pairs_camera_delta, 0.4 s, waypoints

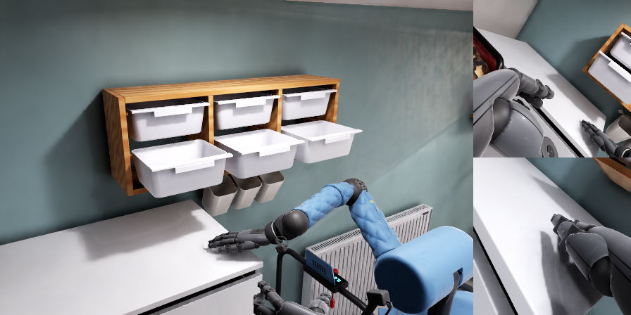R 7 317 1092, -30 89 33, -88 -39 25, 28, tips 58 103 74, 33 143 97, 6 152 102, -22 144 97. L 105 252 671, 7 -5 100, 100 5 -7, 96, tips 17 13 122, 29 -106 123, 6 -107 125, -18 -107 121. Camera 1827, 0 -95 -32

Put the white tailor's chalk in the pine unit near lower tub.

R: position x=+32 y=+7 z=-12 rotation rx=-0.5 ry=+0.4 rz=-1.2 grip=-2 thumb thumb_x=-1 thumb_y=+0 thumb_z=+0 index index_x=+0 index_y=+0 index_z=+0 middle middle_x=+0 middle_y=-3 middle_z=+4 ring ring_x=+0 ring_y=+0 ring_z=+0 | L: position x=+0 y=+0 z=+0 rotation rx=+0.0 ry=+0.0 rz=+0.1
